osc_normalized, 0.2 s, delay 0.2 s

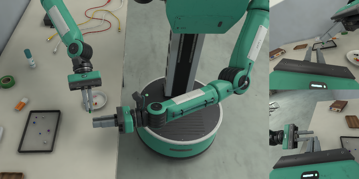R 532 -436 123, 85 21 -49, 26 -97 3, 4. L 573 -411 94, 16 -99 1, -89 -15 -43, 18. Camera 1078 -269 830, -67 -1 -75, -2 100 0

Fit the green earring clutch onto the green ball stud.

[-0.248, 0.030, -0.154, -0.002, 0.067, 0.008, 1.00, 0.000, 0.000, 0.000, 0.000, 0.000, 0.000, 0.68]
